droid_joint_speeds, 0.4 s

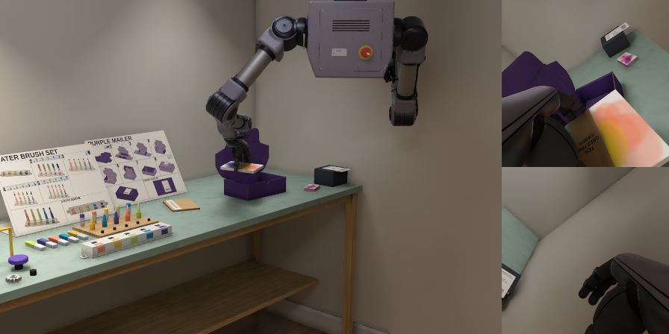R joints 24 1 131 17 -103 -29, 524 -235 495, 36 -11 -92, 78 59 23, 47, tips 15 16 124, 23 77 125, 5 78 125, -14 78 121, -35 78 109. L joints -30 38 110 39 -35 -11, 343 400 153, 9 0 -100, -94 33 -8, 96, tips 14 9 123, 26 -109 122, 5 -109 123, -16 -108 121, -39 -100 104. Torso joints 751. Base. Camera -2403 185 693, 98 6 -19, 6 -100 0

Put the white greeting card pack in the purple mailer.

[0.00, 0.00, 0.00, 0.00, 0.00, 0.00, 0.52, 0.000, 0.000, 0.000, 0.000, 0.000, 0.000, 0.000, 0.000, 0.000, 0.000, 0.000, 0.000, 0.000, 0.000, 0.000, 0.26, -0.54, -0.12, -0.89, -0.20, 0.67, 0.09, 0.000, 0.000, 0.000, 0.000, 0.000, 0.000, 0.000, 0.000, 0.000, 0.000, 0.000, 0.000, 0.000, 0.000, 0.000, 0.000, 0.000, 0.000, 0.000]
